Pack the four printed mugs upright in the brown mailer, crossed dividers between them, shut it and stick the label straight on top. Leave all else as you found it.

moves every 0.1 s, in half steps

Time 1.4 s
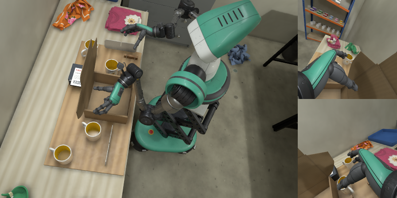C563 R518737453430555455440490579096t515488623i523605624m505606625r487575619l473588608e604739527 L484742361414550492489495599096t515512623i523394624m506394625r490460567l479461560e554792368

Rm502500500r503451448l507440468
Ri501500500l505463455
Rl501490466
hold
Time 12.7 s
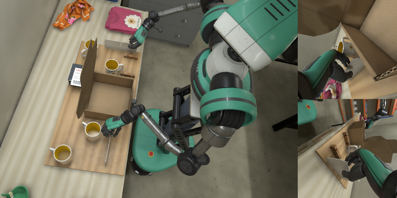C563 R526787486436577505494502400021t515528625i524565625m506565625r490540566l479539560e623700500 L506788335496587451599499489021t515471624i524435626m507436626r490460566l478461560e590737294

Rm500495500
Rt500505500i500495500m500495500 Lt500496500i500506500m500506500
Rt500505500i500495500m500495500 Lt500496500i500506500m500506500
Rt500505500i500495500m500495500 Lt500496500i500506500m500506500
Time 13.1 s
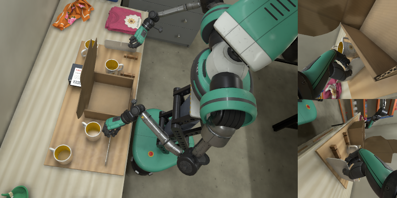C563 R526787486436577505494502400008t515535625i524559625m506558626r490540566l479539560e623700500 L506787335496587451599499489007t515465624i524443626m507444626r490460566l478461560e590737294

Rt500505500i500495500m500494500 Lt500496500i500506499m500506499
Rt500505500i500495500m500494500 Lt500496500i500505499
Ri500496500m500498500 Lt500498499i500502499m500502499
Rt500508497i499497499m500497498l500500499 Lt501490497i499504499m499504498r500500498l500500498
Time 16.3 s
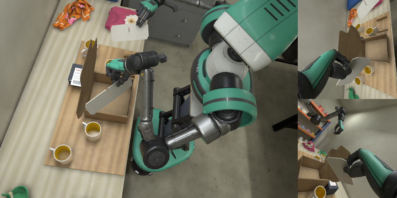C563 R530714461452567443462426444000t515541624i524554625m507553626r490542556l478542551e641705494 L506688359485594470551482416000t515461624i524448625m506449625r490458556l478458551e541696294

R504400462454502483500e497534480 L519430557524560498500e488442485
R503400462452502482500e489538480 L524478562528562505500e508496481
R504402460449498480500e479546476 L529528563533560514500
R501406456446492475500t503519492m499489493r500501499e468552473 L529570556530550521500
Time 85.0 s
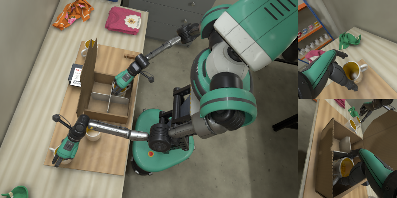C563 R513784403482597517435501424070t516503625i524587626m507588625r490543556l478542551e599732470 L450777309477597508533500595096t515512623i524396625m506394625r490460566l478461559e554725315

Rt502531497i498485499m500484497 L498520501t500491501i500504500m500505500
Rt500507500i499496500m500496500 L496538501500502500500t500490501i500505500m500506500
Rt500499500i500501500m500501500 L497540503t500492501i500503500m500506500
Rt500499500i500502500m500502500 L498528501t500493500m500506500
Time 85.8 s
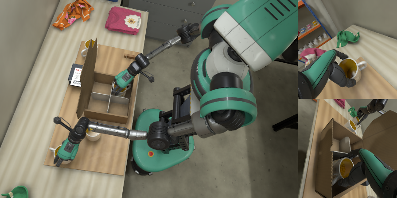C563 R513782403482597517435501424080t516497624i525592626m507593626r490543556l478541551e599732470 L450785309477597508533500594079t515498624i523402627m506407625r490460566l478461559e553724317

R499462502t499494500r500499504l500499504 Lt500497500m500501500
R496458509501498502500i499506499r500497504l501498504 Lt501480500i500504501m500508500r500499499l501500499
R489460528502496501500i500503499r500497504l500499504 Lt502462496i500513503m500516499r500500497l501500497
R479464547503494503500r500499504l501499504 Lt503451489i499520502m500524496r500500497
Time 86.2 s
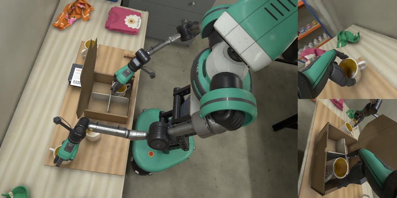C563 R511774406480596518436501423094t515491624i523599626m507602626r490540562l479539556e597730473 L450785309477597508533500594074t515495624i523404627m506408625r490460564l479461558e553724317

R471470561503492503500r500501503 Lt503453490i499517502m500525496r500500497l501500497
R469478570503492503500r500500502 Lt503453489i499517502m500526496r500500497
R468486575503492505500r500500502 Lr500500497l500500498
R470492576503492505500 L500498500t503452488m500524495r500500497l500500498
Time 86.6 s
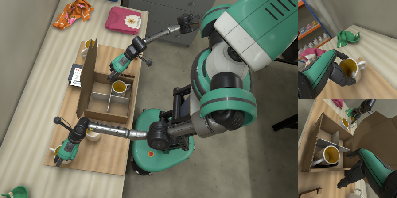C563 R505769420476595519441501419094t515491624i524599626m507602626r490540565l479539559e597723481 L450785309477597508533500594072t515495625i524406628m506409625r490460561l479460555e553724317

R473498577503492505500 L500488500
R473502577503494505500 L500474500500504500500r500499498l500499498
R477508578503494505500 L503452503500518500500
R479512578502492506500 L508436506500538500500
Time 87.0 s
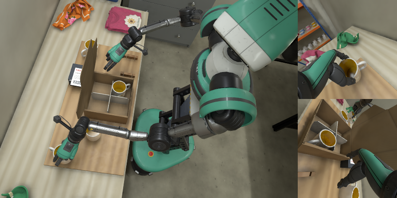C563 R499769437472594520445501416094t515491624i524599626m507602626r490540566l479539559e598717488 L450780309478597510538500592072t515495625i524406628m506409625r490459558l479460553e555726315

R479516578502492508500 L517428510500556500500i498516501r500499499l500499498
R477518576502492508500 L524428514502568499500
R469518572502492508500 L535436516502574499500e547510428
R462518570502490508500 L543446516500574500500r499499499e546502422
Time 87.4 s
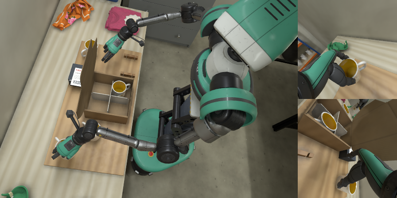C563 R493773453466592519450499413094t515491624i524599626m507602626r490540566l479539559e598713490 L455766313485597519576499566072t515495625i524406628m506409625r490459557l478459551e564730303

R455514564504490507500 L555458514500574500500
R445508560504492507500 L566466516502574499500
R437504552504492509500 L577472527502574499500
R433502544506492509500 L584478544502570499500
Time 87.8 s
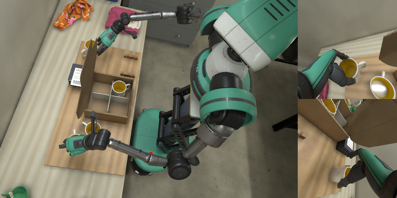C563 R482775466460590519456499410094t515491624i524599626m507602626r490540566l479539559e591715487 L469759317497597524598499517072t515495625i524406628m506409625r490458556l478459551e575728288

R431500537506492507500 L584482561502564499500
R435502529506492507500 L579484572502556499500
R451510519504494507500 L571486583502550499500
R470516510503496505500 L566488588503544497500
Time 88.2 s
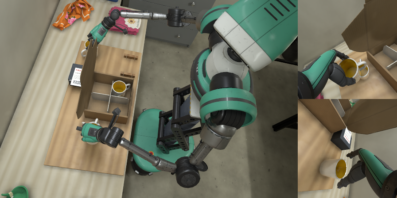C563 R468776472455587519461500408094t515491624i524599626m507602626r490540566l479539559e578714478 L486756332507597524597500475072t515495625i524406628m506409625r490458556l478459551e582727282

R487510505 L565488591503542497500
R497502503 L562488593502540499500
L558486596502538499500
L556486597501536498500
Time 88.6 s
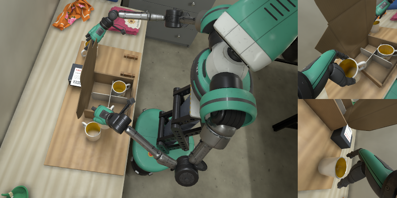C563 R467777472454586519462500407094t515491624i524599626m507602626r490540566l479539559e575714476 L499754351514597522585499448072t515495625i524406628m506409625r490458556l478459551e581728284

L554488595499536498500
L551492592500536500500
L542494574502532499500
L529496555502526499500
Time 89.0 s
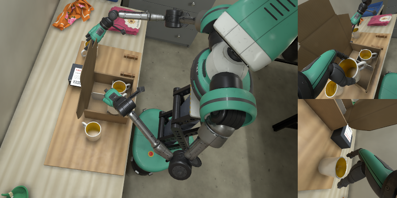C563 R467778472454586520462500407094t515491624i524599626m507602626r490540566l479539559e575714476 L510752370520597517569499428072t515495625i524406628m506409625r490458556l478459551e576730290

L515498527502516499500t504452488i497516501r500499499
hold
hold
hold
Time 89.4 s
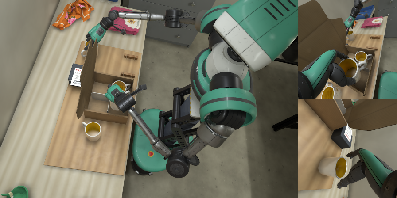C563 R467778472454586520462501408094t515491624i524599626m507602626r490540566l479539559e575714476 L512752373521596517564499423072t515495625i523406628m506409625r490457556l478459551e575730291

L500498500
hold
Rt500496499i500507498m500504500 L504510499502496499500
L510532497504492499500
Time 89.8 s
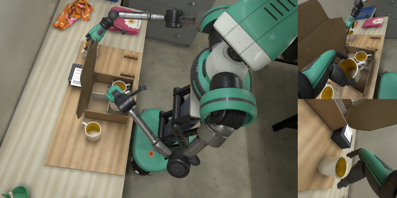C563 R467778472454586519462500408096t515489624i524602625m507604626r490540566l479539559e575714476 L512754373521596518566500424072t515495625i523406628m506409625r490457556l478459551e575731291

L512554497504492499500
L505568497
L502574499500498500500
L500576500
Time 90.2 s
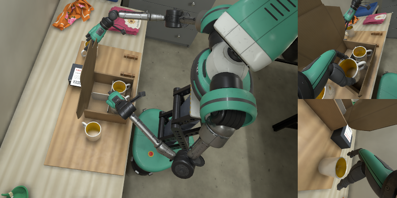C563 R467778472454586520462500408096t515488623i524606624m507606626r490540566l479539559e575714476 L514769373521596520568500427072t515495625i523406628m506409625r490457556l478459551e581733291

L500572500
L500566500
L500554500
L499534498
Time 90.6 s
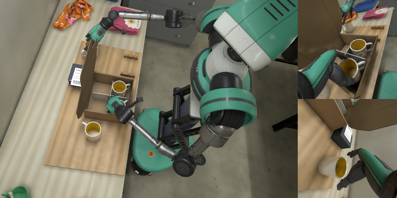C563 R467778472454586520462500408096t515488623i524606624m507606626r490540566l479539559e575714476 L513782373521596520568500427072t515495625i523406628m506409625r490457556l478459551e584735293

L500516500
hold
L502500499
hold
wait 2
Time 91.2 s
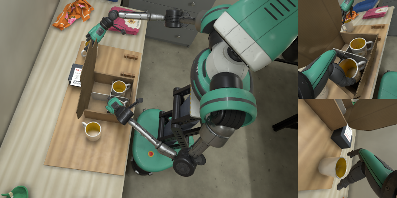C563 R467778472454586520462500408096t515488623i524606624m507606626r490540566l479539559e575714476 L513783373521596520568500427072t515495625i523406628m506409625r490457556l478459551e584735293

R500518500500508500500t500504501i500497501m500498500 L500502500t502463494i498511501m501518497
R500534500500516500500t500506502i500495501m500495500 Lt500487500i499504501m500506500
R502538499500514500500t500507501i500495501 Lt500501500i500499500m500499500
R500526500t500505501i500498500m500496500 Lt500501500i500498500m500499500
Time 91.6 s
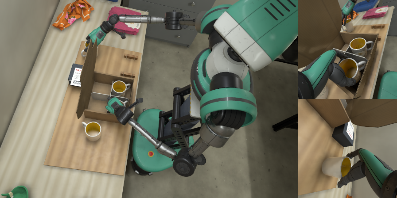C563 R467784472455586523455500411090t515494624i523597627m507601626r490540566l479539559e576716475 L513784373521596520568500427076t515497624i523405628m506408625r490457556l478459551e584735293

R500514500i500502499m500496500 L502500499t500501500m500498500
Rt500502500i501507498m500496500 L502496499t500501500m500498500
Rt501497500m500495500 L500484500t500505499i500497499m500495500r500501501l500501501
Rm500495500 L500472500t500511499i501493498m500491500r500501502
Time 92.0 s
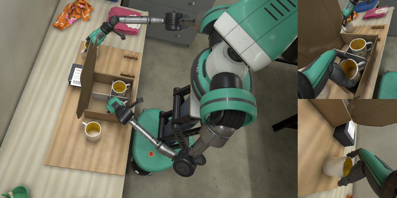C563 R467785473455586523455501411089t515494625i524601626m507596625r490540566l479539559e575717474 L513782373521596520568500427082t515501624i523405627m506403625r490458556l478459551e584735293

Rt500496499i500504499m500495500 L499462498499504502500i501490497m500494500r500502506l500501504
Rm500495500 L497458495497512505500t500505500m500498500r500501504l501501504
Rm500495500 L490456484494526510500t500500501i500493498l501501506
Rm500495500 L483458473491540515500t500498501r500500502e467478484
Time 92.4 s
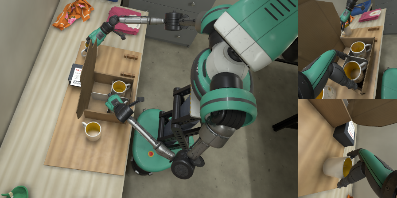C563 R467785472455586523455500411091t515492624i524604625m507592625r490540566l479539559e575717474 L512773370518597514558502418096t515509624i524397625m506399625r490459561l479461557e581733290

Rm500495500 L478462464490548517500l500500504
R500498500m500495500 L475464459489550520500r500500502l500500502
R500488500m500495500 L474468457487550520500r500500502
R502474501t500510502i500495501r500500499 L475470459487552520500r500500502
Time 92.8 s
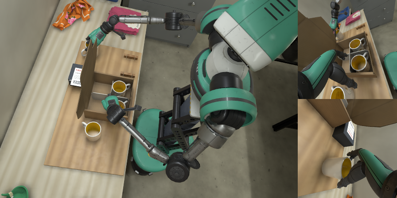C563 R467783472455586523455500411088t515492624i524604625m507588626r490540566l479539559e576716474 L506766361506600501524500403095t515507625i523395624m506399625r490459564l478461559e573727286

R516458500t500528503i499486503m499489498r500500497l500501498 L475474459489552520500i500501500r500500502
R538448494t502545500i499478504m499481496l501500497 L473480460491550521500i500502501
R562442484500502500500t502543493i499478501m499480495r500500497l501500497 L469488461496550524500i500503501
R580442475t502530491i499483499m500486497r500500497l501500498 L465496460501550527500i500503501
